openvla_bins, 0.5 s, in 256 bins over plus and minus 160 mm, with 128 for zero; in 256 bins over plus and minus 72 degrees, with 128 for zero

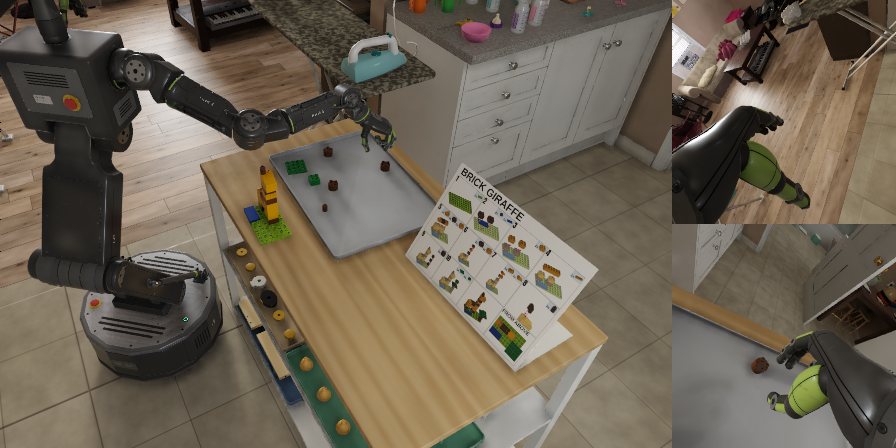R 127 -242 1658, -1 74 67, 97 -16 18, 42, tips 15 18 124, 24 75 125, 6 75 125, -10 40 66, -21 39 60. L -896 -697 1808, 0 73 69, -20 67 -71, 96, tips 15 12 123, 21 -106 124, 4 -106 125, -13 -107 122, -28 -104 102. Base. Camera 1070, 0 -73 -69

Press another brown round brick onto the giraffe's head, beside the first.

152 141 162 128 129 129 111 128 128 128 128 128 128 128 128 128 128 128 128 128 128 128 128 128 128 128 128 128 255 128 128 128 128 128 128 128 128 128 128 128 128 128 128 128 128 128 128
